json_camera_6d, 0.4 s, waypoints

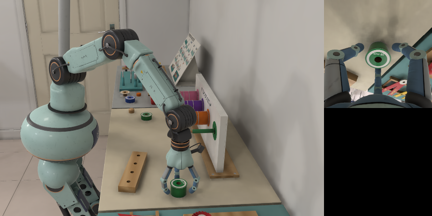R 57 263 1193, -1 92 39, 8 39 -92, 74, tips 0 -45 146, 39 22 147, -39 23 147. Base. Camera 729, 1 -92 -38
{"arm": {"position": [0.057, 0.263, 1.193], "rotation": [0.996, -0.023, 0.081, 0.083, 0.392, -0.916], "gripper": 0.074, "thumb": [0.000, -0.045, 0.146], "index": [0.039, 0.022, 0.147], "middle": [-0.039, 0.023, 0.147]}, "base": [0.000, 0.000, 0.000]}

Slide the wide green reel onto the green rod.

{"arm": {"position": [0.057, 0.263, 1.193], "rotation": [0.996, -0.025, 0.080, 0.083, 0.389, -0.917], "gripper": 0.064, "thumb": [0.000, -0.040, 0.146], "index": [0.035, 0.019, 0.147], "middle": [-0.035, 0.020, 0.147]}, "base": [0.000, 0.001, 0.000]}
